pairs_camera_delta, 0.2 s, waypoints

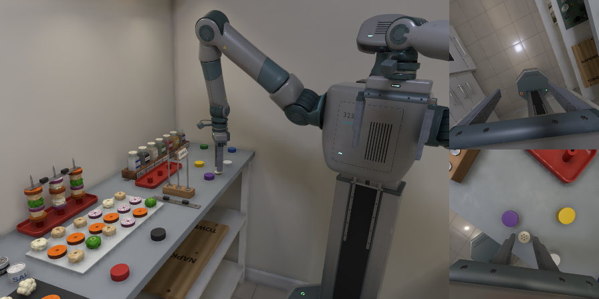R -27 76 1397, -2 95 32, -16 -32 93, 49. L 390 -4 757, -2 95 33, -80 -21 56, 128. Base. Camera 563, 2 -95 -32

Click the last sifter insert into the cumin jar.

R: position x=+0 y=+10 z=+4 rotation rx=-0.1 ry=+0.1 rz=+0.1 | L: position x=+0 y=+0 z=+0 rotation rx=+0.0 ry=+0.0 rz=-0.1
